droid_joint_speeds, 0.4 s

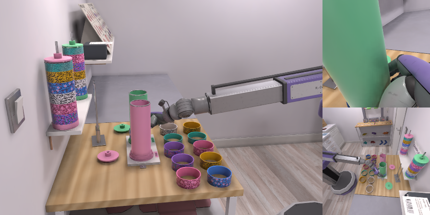R joints 3 81 285 -46 -35 119, 986 -110 66, 73 17 -66, 22 -98 0, 81, tips 16 0 122, 21 97 121, 4 95 123, -13 89 119, -27 89 104. Torso joints 593. Base. Camera 1061 1104 611, -13 -93 -34, -99 14 0

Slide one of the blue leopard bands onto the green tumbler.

[0.00, 0.00, 0.000, 0.00, 0.00, 0.00, 0.09, 0.002, -0.031, 0.000, 0.000, 0.015, -0.002, -0.001, 0.017, 0.000, -0.001, 0.011, 0.000, 0.000, 0.005, -0.003, 0.000, 0.000, 0.000, 0.000]
